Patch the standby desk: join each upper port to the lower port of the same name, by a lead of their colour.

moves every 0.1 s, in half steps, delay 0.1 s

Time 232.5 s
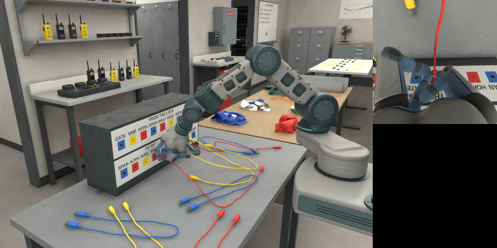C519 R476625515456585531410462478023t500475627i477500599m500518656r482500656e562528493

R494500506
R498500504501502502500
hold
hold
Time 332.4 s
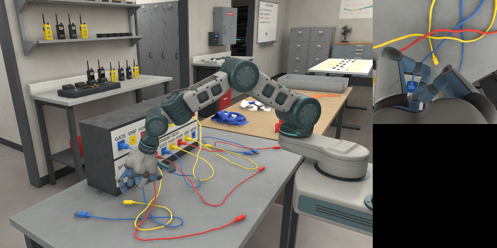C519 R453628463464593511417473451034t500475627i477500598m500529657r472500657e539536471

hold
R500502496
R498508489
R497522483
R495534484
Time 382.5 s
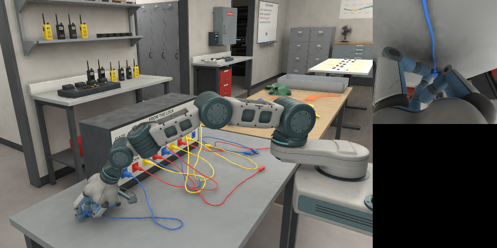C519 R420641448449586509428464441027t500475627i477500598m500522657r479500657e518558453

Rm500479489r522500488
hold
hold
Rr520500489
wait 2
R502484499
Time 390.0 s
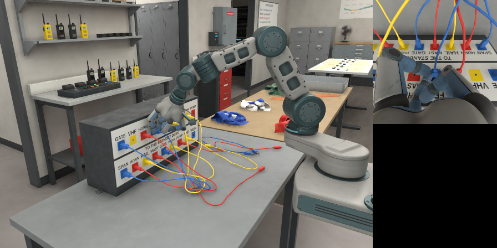C519 R473597517456585530411462475026t500475627i477500598m500521657r480500656e567513492

hold
hold
Rm500510500r489500499
Rm500510498r490500498
Rr490500498
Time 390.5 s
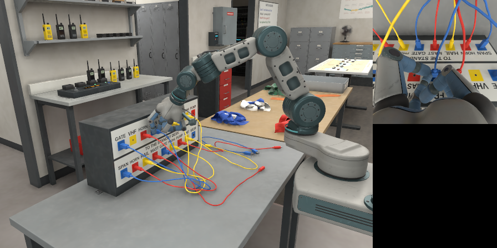C519 R473597516456585530411462475029t500475627i477500598m500524656r477500656e567513492

Rm500508499r491500500
Rm500501501r498500502
Rm500498502r501500503
Rr503500502
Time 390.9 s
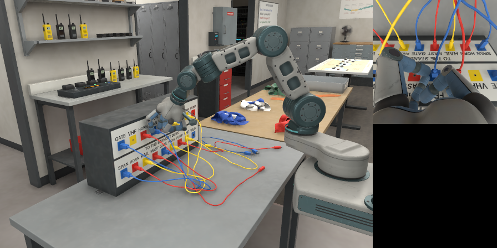C519 R473597516456585530411462475037t500475627i477500598m500532656r468500656e567513492

hold
Rm500499501
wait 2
R509486495
R518466491
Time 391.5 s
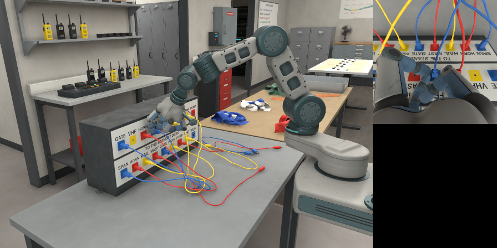C519 R473597516456585530411462475034t500475627i477500598m500529658r471500657e567513492

R532440499
R543426516
R556444550499500498500
R569472582
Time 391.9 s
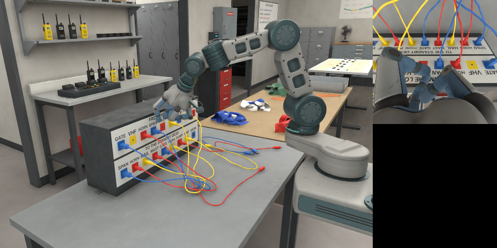C519 R481584518456585530411462475034t500475627i477500598m500529658r471500657e576508493

R573492601
R573496601500498500500
R574496598
R574498598
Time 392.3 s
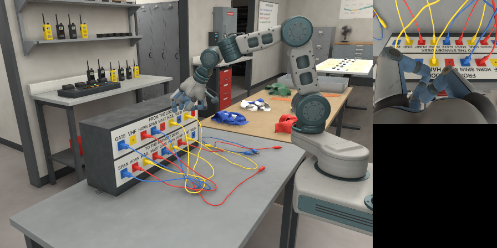C519 R497582538456585529411463475034t500475627i477500598m500529658r471500657e590506500

R575502599499500498500
R573504601
R572510599e536508536
R571520597500498500500
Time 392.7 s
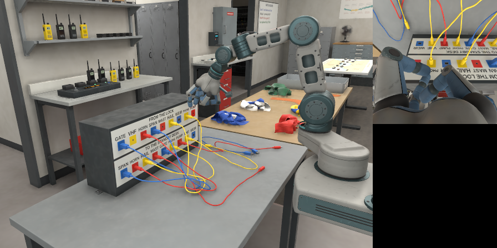C519 R513582560457585529411463475034t500475627i477500598m500529658r471500657e600506506

R571536593
R565552587
R549576569
R535598546
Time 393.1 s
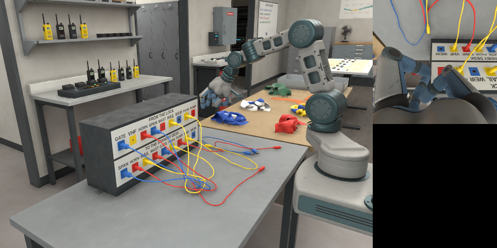C519 R527591579456585528411463474034t500475627i477500598m500529658r471500657e605508515

R518614522501500497500
R506618506
R499610498500500500500
R499594498
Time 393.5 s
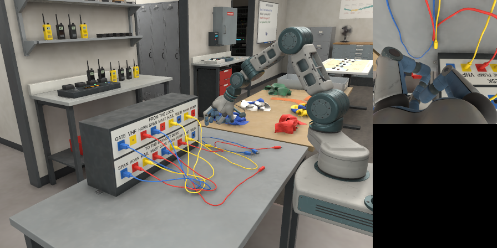C519 R530615584457586528411464474034t500475627i477500598m500529658r471500657e600514525

R501568497
R498542497
R499518498
hold
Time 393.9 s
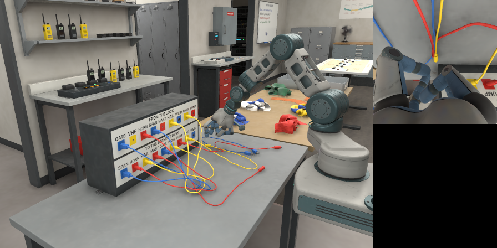C519 R530628584457586528411464474034t500475627i477500598m500529658r471500657e594520530

hold
hold
R499500498
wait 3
R495504503
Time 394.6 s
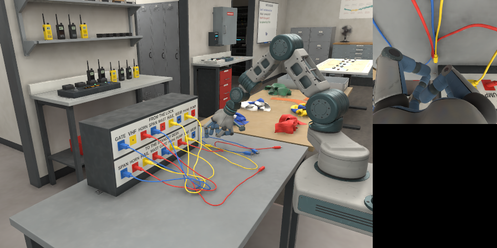C519 R530628584457586528411464474034t500475627i477500598m500529658r471500657e594520531

R489510505
R479522508
R474532511
R477540512
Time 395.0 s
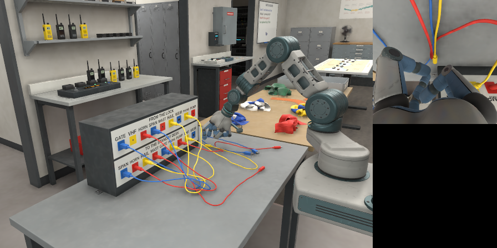C519 R527632585457586528411464473034t500475627i477500598m500529658r471500657e591522532

R484542508
R496538500
R509530495
R520516490e512504500
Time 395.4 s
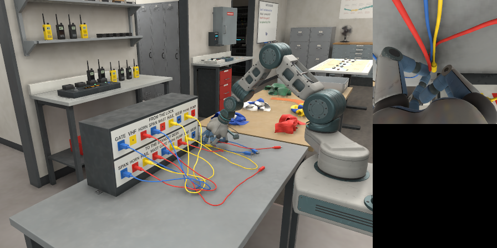C519 R525640586457586528411464474034t500475627i477500598m500529658r471500657e586528536

R523506488e518498496
R520500490
R514500492
R507502493
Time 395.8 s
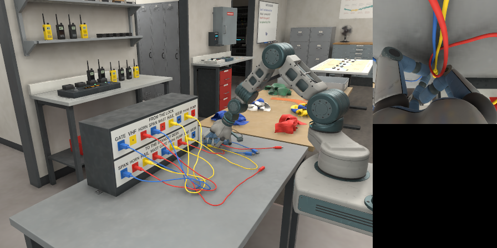C519 R529642584457586528411464474034t500475627i477500598m500529658r471500657e589529536

R505502497
R502500499
hold
hold
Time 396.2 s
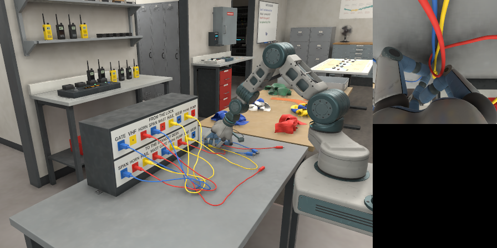C519 R530642583457586528411464474034t500475627i477500598m500529658r471500657e589528535

hold
hold
Rm500490501r510500501
Rm500483495r516500496
Rm500482494r517500495
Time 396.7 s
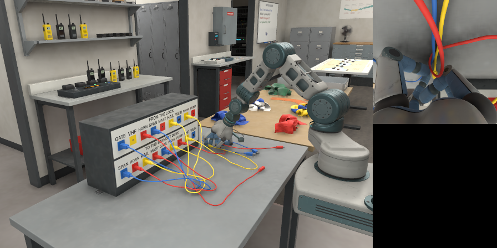C519 R530642583457586528411464474033t500475627i477500598m500528658r472500658e589528535

Rm500480491r520500492
Rm500481490r520500490
Rm500481489r521500489
Rm500480487
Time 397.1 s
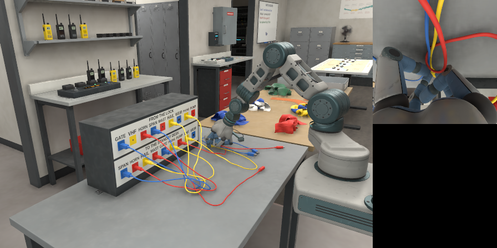C519 R530641584457585529411463473019t500475627i477500598m500513654r479500657e589528535

hold
hold
Rm500510499r504500495
Rr496500497
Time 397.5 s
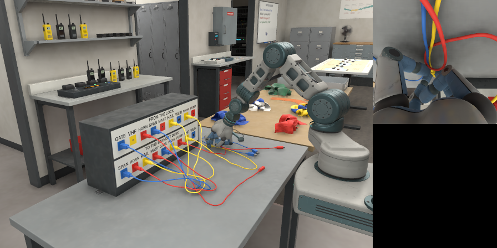C519 R530641583457585528411463473018t500475627i477500598m500512654r479500657e589528535

Rr490500498
Rm500510498r488500500
Rm500512500r493500502
Rm500507503r499500502
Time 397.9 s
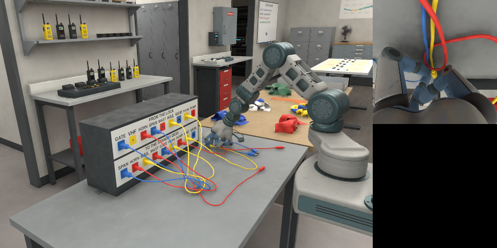C519 R530642583457586528411464474028t500475627i477500598m500522653r471500655e589528535

Rm500503504r503500502
Rm500498503
Rm500499502r502500501
Rm500499502
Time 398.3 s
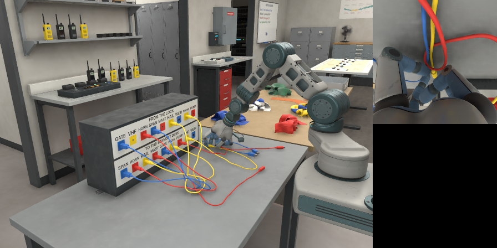C519 R530642583457586528411464474035t500475627i477500598m500529656r470500657e589528535

hold
hold
hold
R503500501500498500500
R503500501500494500500
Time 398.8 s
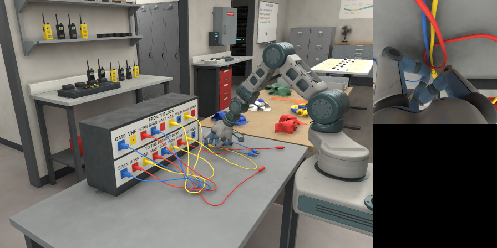C519 R530642583457586528411464474034t500475627i477500598m500528658r471500657e589528535

R505500501500492500500
R508500502500490500500
R507500500500490500500
hold
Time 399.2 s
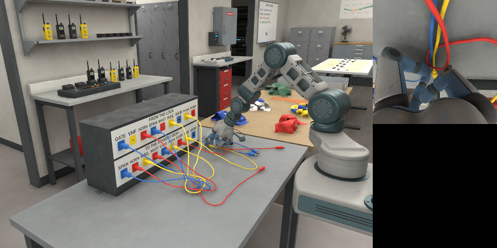C519 R531642583455586526412464469034t500475627i477500598m500528658r471500657e591528537

R500500500500498500500
R500500500
hold
hold
hold
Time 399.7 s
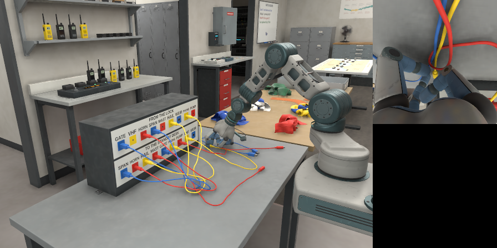C519 R531642583455586524413464466034t500475627i477500598m500528658r471500657e592529537

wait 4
Rr507500500
hold
hold
R501502497
R501504497
hold
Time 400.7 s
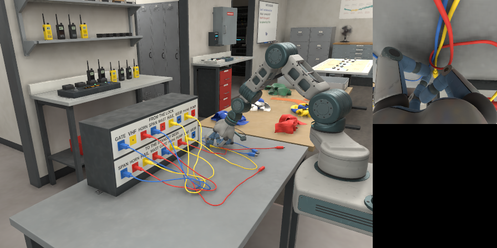C519 R531641584455585525413464466034t500475627i477500598m500528658r474500659e592528537

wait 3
Rm500490501r515500497
Rm500483495r520500492
Rm500482494r520500491
Rm500480491r521500489
Rm500479488r521500488
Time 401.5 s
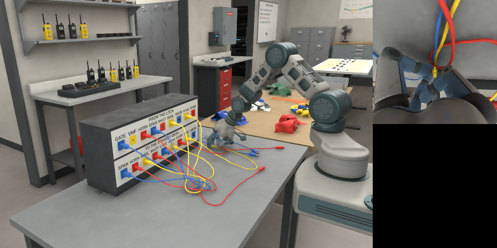C519 R531641584454585525413464466024t500475627i477500598m500518656r481500657e592528537

Rm500479488r521500488
hold
hold
Rm500481489
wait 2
R502500496
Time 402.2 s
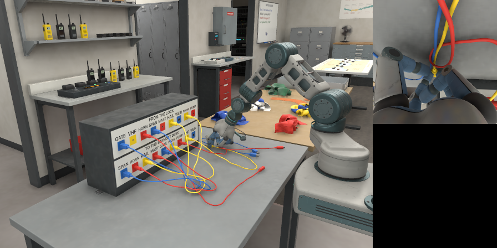C519 R531641584454585525413463466022t500475627i477500598m500517656r482500656e592528537

R502490496
R501474497
R501460497
R498438497
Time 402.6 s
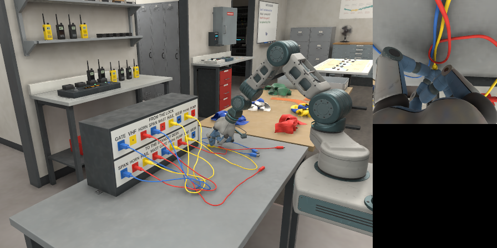C519 R532637583455586525413464466015t500475627i477500598m500509652r491500652e593526536

R500424493
R502436492
R501468495
hold
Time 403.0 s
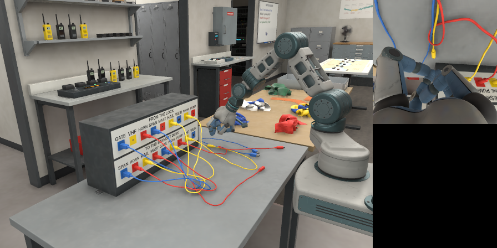C519 R532624582455586525413464466015t500475627i477500598m500509652r491500652e598519530

hold
R500500500m500514505r486500505
Rm500517505r483500505
Rm500517505r483500505
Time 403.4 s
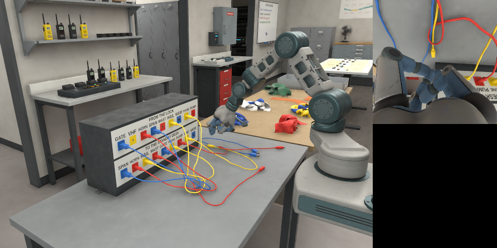C519 R532624582455586525413464466019t500475627i477500598m500513653r487500654e598518529

Rm500512503r488500503
Rm500506501r494500501
hold
hold
hold
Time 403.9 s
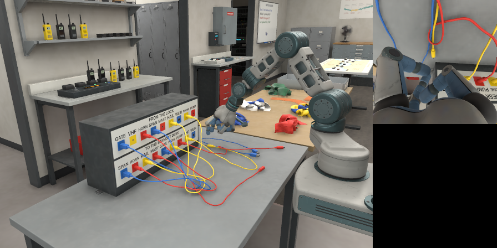C519 R532624582455586524413464466034t500475627i477500598m500528657r472500658e598518529

hold
R498504501
R496512505
R489524509
R484532512
R484538512
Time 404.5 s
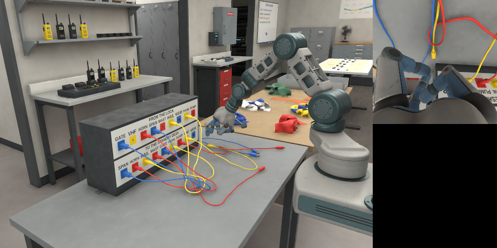C519 R531626583455586524413464466034t500475627i477500598m500529657r471500658e597520531

R487540513
R489542509
R493540507
R499538503
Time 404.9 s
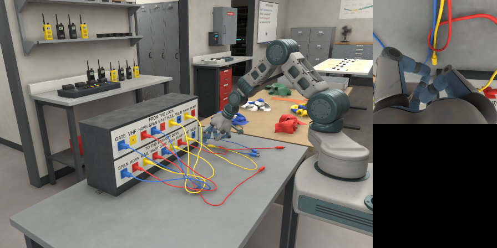C519 R527635585455586524413464466034t500475627i477500598m500529657r471500658e591526535

R509532495
R519518486
R528506481500498500500
R521500480500492500500
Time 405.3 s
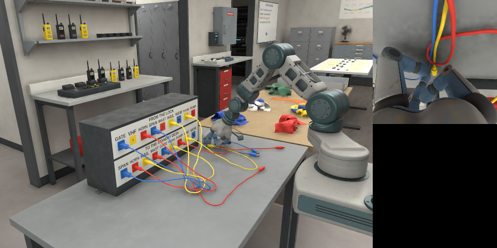C519 R529642584455586524413464466034t500475627i477500598m500529657r471500658e590529537

R505500481500488500500
R495500484500488500500
R495500489500490500500
R499500494500492500500
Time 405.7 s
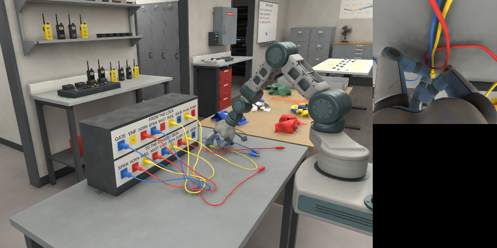C519 R531642580453586521416464460034t500475627i477500598m500529657r471500658e592528537

R500500496
Rr501500500
hold
hold
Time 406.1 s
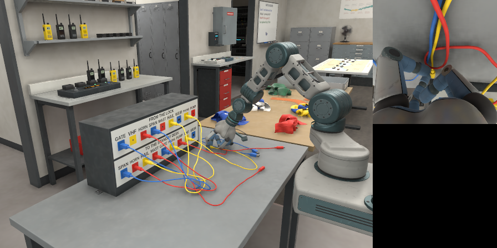C519 R531642579452586520417464457034t500475627i477500598m500529657r471500658e593528537

hold
hold
R501500502
R505500504498502501500
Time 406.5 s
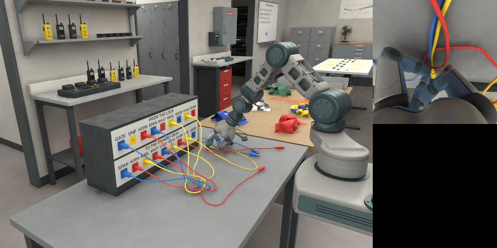C519 R531642579452586520417464457034t500475627i477500598m500529657r472500658e593528537

R508500505498504501500
R507498503
R503498501500502500500
hold
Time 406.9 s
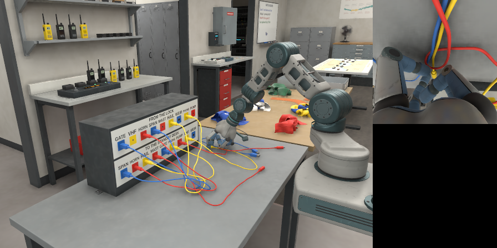C519 R532642580452586520417463459034t500475627i477500598m500529657r472500658e594528537

hold
R500500500
hold
Rm500489500r510500500
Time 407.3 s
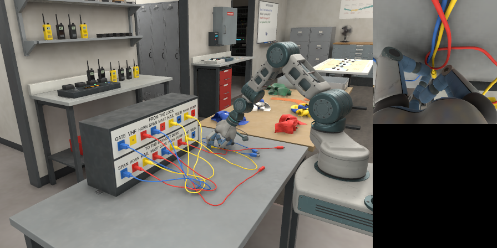C519 R532641580452586520416463459034t500475627i477500598m500529657r472500658e594528537

Rm500483495r517500495
Rm500483495r518500494
Rm500481492r519500491
Rm500480490r521500488
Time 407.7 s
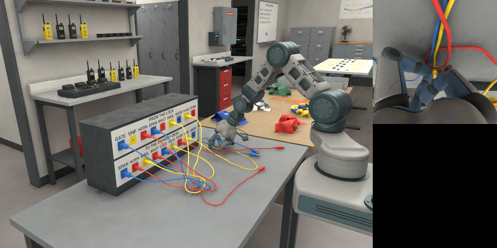C519 R532641580452586520416463459024t500475627i477500598m500519656r481500656e594528537

Rm500480489r521500488
hold
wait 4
R500498500
R500496500
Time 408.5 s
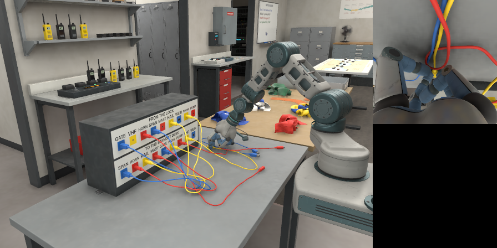C519 R532641580452585520417463459023t500475627i477500598m500517656r482500656e594528537

R500492500
R500492500
R500494500
R500496500
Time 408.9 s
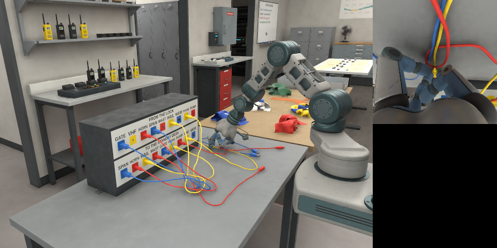C519 R532640580452586520416463459023t500475627i477500598m500517656r483500656e594527537

hold
hold
hold
R500496500
R499490498
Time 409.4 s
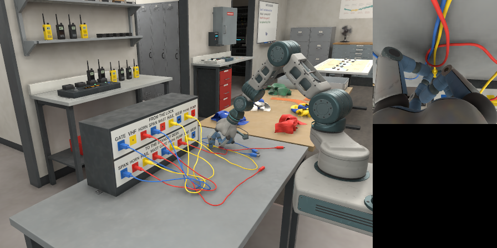C519 R532640580452586520416463459023t500475627i477500598m500517656r483500656e594527537

R498480497
R498472497502500499500
R497462495
R496452493
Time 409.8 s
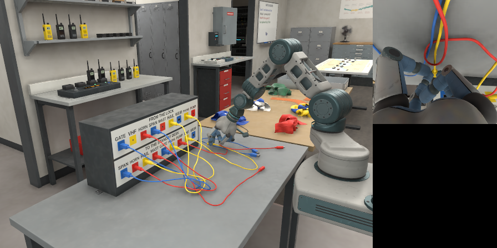C519 R532636580453586521416463459023t500475627i477500598m500517656r483500656e595524535

R499440491
R501432490
R504430488500502500500
R507432484499504498500
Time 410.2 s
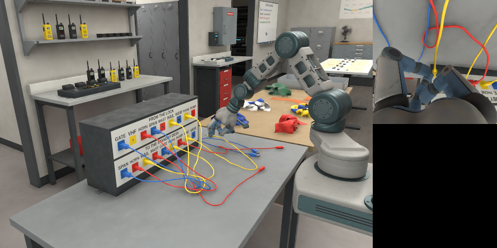C519 R532623578453585521416464459023t500475627i477500598m500517656r483500656e599517528

R512434481499506498500
R515434479500508500500
R518436480500510500500
R518440480500510500500
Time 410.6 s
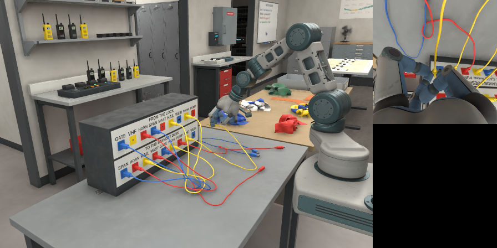C519 R534609574454586523414464463023t500475627i477500598m500517656r483500656e606510519

R513454483500506500500
R510472489499504498500
R503488498
hold
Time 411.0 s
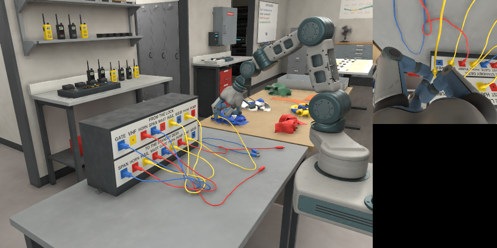C519 R538599570455586526412464468023t500475627i477500598m500517656r483500656e612506512

R500500500
hold
hold
hold
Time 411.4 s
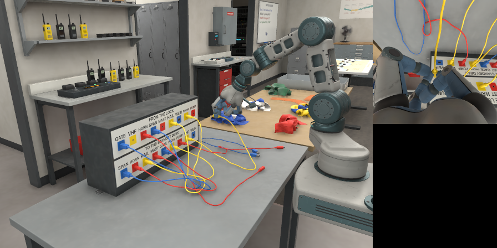C519 R538598570456586526412464468023t500475627i477500598m500517656r483500656e612506512

R500492493
R500482481
R498468462501502502500
R491456442500504500500
R482452424500504500500
